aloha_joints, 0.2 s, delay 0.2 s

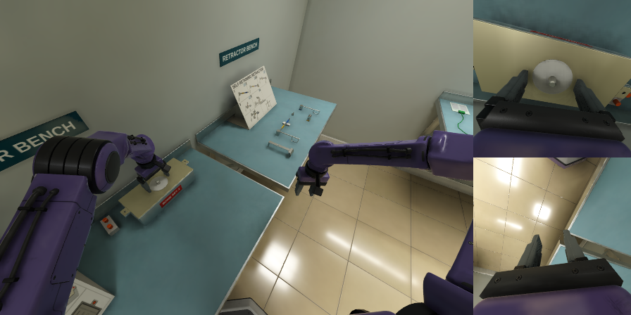R joints 131 45 24 105 -50 -62 59, 488 -306 952, 0 0 -100, 13 99 0, 44. L joints 112 -4 -14 65 31 -54 55, 623 299 912, 4 4 -100, -80 60 -1, 92. Torso joints 821. Base. Camera 131 -7 1538, 69 -6 -72, -9 -100 0
[1.954, -0.070, -0.241, 1.136, 0.540, -0.944, 0.953, 0.98, 2.278, 0.787, 0.423, 1.831, -0.877, -1.075, 1.036, 0.47, 0.821, 0.000, 0.000, 0.000]

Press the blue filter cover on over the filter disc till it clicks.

[2.238, -0.076, -0.273, 1.405, 0.556, -0.977, 0.994, 0.98, 2.279, 0.787, 0.422, 1.833, -0.878, -1.075, 1.038, 0.47, 0.821, 0.000, 0.000, 0.000]
